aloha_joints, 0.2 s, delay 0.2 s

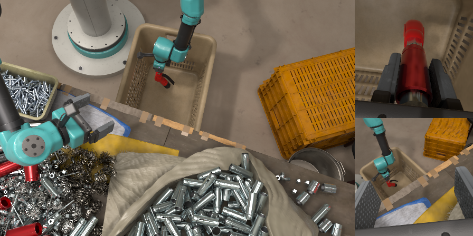R joints 10 72 39 -140 -94 -123, 810 -145 948, -22 88 -41, 96 28 8, 94. L joints 27 106 65 106 -15 -83, 433 188 248, -5 -9 -99, -77 64 -1, 33. Camera 1161 -100 1828, -27 15 -95, 43 90 2
[0.467, 1.854, 1.143, 1.847, -0.269, -1.442, 0.35, 0.172, 1.263, 0.674, -2.445, -1.636, -2.141, 1.00]

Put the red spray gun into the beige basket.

[0.474, 1.870, 1.119, 1.868, -0.270, -1.472, 0.25, 0.173, 1.263, 0.674, -2.445, -1.636, -2.141, 1.00]
